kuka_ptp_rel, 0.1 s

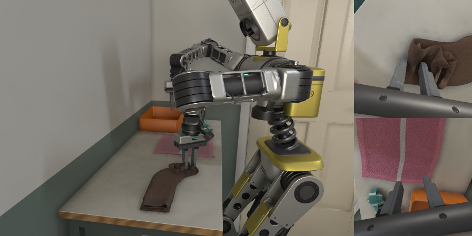R joints 125 61 -124 126 -78 79 -41, 349 -239 961, 0 0 -100, 98 18 0, 37. L joints 90 24 -114 121 -104 70 -144, 308 58 818, 2 0 -100, 89 45 2, 23. Torso joints 384. Base. Camera 377 918 1227, -2 -96 -26, -100 2 2

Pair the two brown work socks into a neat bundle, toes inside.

R: PTP_REL {A1 -0.04, A2 -0.06, A3 0.00, A4 -0.09, A5 0.03, A6 -0.01, A7 -0.04}
L: PTP_REL {A1 0.08, A2 -0.01, A3 0.01, A4 -0.63, A5 0.46, A6 0.09, A7 -0.72}
L: GRIP(16.4)
